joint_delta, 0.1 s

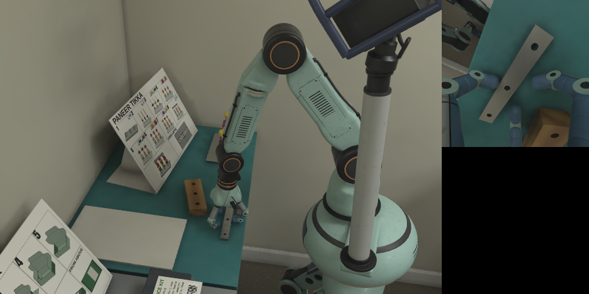R joints -19 25 134 -15 12 18, 307 116 7, 2 0 -100, 97 26 2, 51, tips 0 -33 135, 29 16 134, -29 17 134. Torso joints 269. Base. Camera -29 1030 978, 30 -76 -58, -92 -39 4

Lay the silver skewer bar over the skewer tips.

R502505501508491491501t500500500i501500500m500500500
